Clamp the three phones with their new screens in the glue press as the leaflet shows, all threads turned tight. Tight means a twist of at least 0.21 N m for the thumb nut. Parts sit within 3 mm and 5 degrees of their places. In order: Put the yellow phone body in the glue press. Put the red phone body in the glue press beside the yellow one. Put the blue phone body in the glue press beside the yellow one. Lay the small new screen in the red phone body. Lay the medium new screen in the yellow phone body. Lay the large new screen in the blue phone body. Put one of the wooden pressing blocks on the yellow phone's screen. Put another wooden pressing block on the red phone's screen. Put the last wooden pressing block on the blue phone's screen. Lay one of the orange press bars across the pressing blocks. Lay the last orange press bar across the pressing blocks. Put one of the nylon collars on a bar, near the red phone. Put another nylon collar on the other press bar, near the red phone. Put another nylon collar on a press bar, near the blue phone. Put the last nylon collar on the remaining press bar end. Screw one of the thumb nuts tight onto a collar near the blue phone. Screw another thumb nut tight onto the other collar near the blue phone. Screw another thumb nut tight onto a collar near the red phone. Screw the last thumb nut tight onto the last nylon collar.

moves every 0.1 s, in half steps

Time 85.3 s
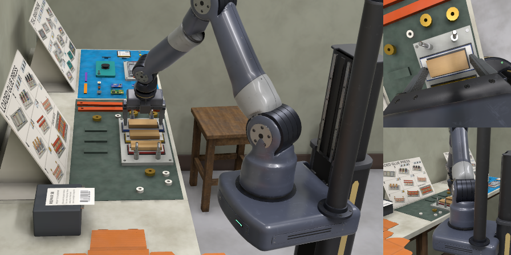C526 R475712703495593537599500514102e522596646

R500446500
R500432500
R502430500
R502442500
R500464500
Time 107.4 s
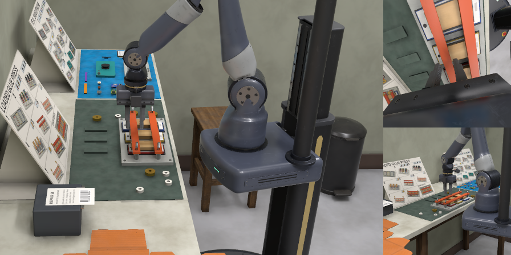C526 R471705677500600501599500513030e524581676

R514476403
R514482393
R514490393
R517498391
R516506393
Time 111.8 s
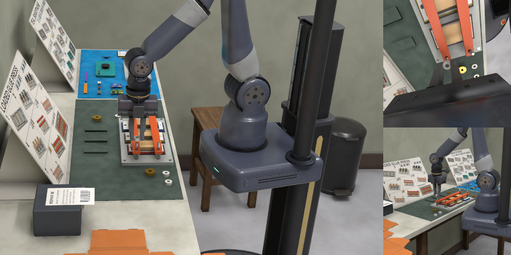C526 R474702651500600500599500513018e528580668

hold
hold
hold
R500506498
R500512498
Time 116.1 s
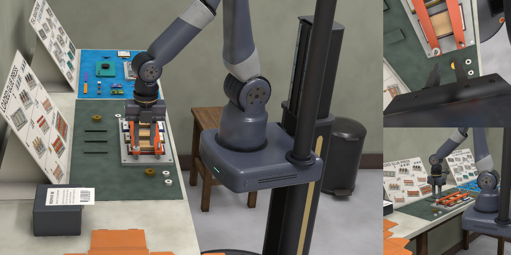C526 R482703642500600500599500514032e531580666

R559526436
R559534436
R557540438
R550542446
R539538459
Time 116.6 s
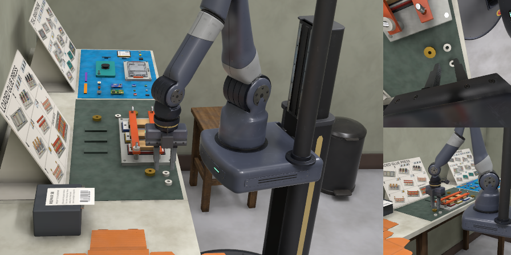C526 R497713626500600501599500514032e530582656

R526528474
R511514489
hold
R500498502
hold
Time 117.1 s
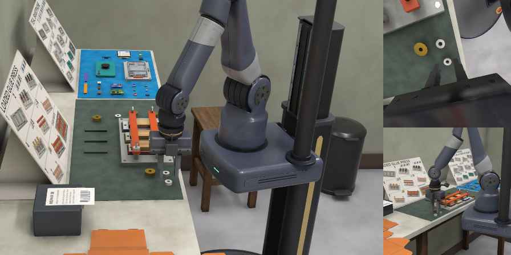C526 R499715623500600500599500513032e528583652

R500504500
R502516500
R502522500
R502522502
R500516502
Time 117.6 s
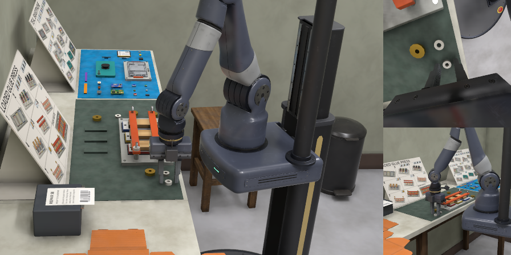C526 R499720623500600500599500513032e526585649

R500508502
hold
hold
R500500500500500500478
hold
hold
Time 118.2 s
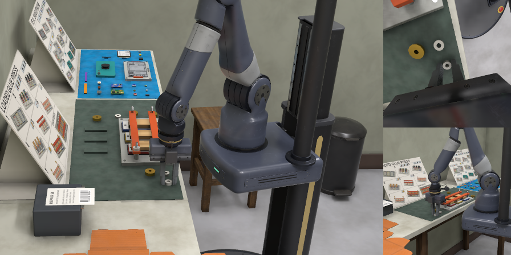C526 R499721623500600500599500513019e524586648

R500498502
hold
hold
hold
R500484502
R500468506
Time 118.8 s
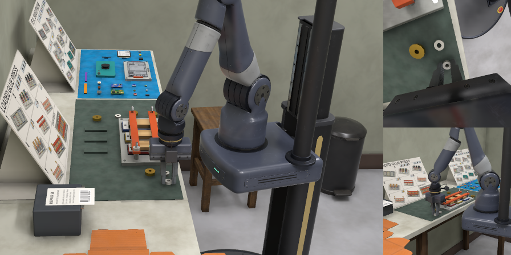C526 R499719623500600500599500513018e526585649

R494458524
R486452545
R481446567
R476444582
R475450590
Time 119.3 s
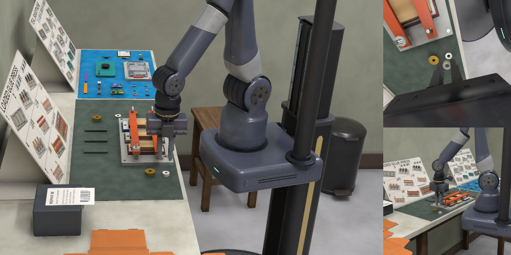C526 R495706637500600499599500513018e536579664

R475460588
R478482571
R484504549
R492508525
hold
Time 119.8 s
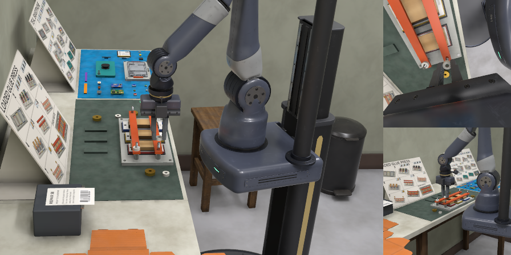C526 R490702653500600500599500514018e540578671

hold
hold
R500506500
R500512500
R500512500
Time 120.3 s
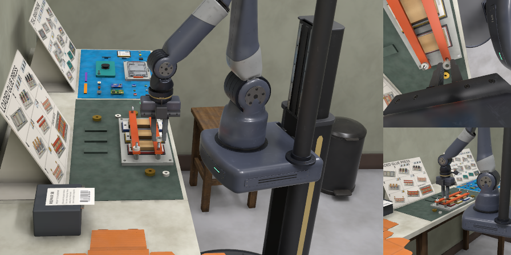C526 R490703653500600500599500514018e538578670

R502508502
R502508502
R500508500
hold
hold
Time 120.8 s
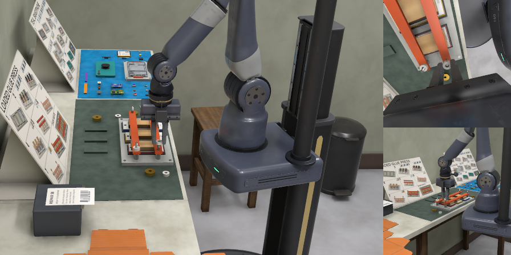C526 R490705653500600500599500513018e536578670

R500500502
hold
hold
R500512502
R500522502
R500520500
